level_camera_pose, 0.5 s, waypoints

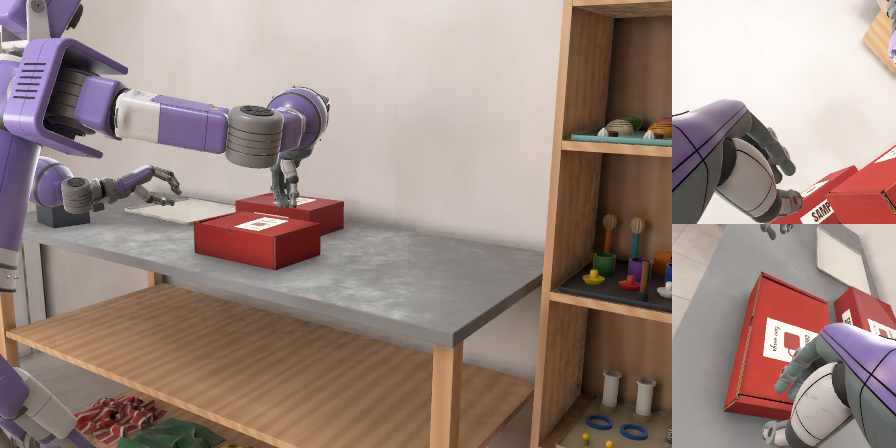R -105 277 1500, 10 99 -14, -56 17 81, 30, tips 16 25 124, 21 69 125, 4 70 125, -12 70 121. L -404 297 1680, 75 53 39, -47 85 -24, 16, tips 15 -31 125, 21 -62 125, 4 -62 125, -12 -63 122. Base. Camera 433, 0 21 98, 100 -1 0
R474569625510599486444517581030t500500500i500500500m500500500r500500500 L399574670575553539453585476016t500500500i500500500m500500500r500500500 B500500500

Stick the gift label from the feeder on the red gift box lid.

R490561613509599486444517581030m500501501 Lr500501500
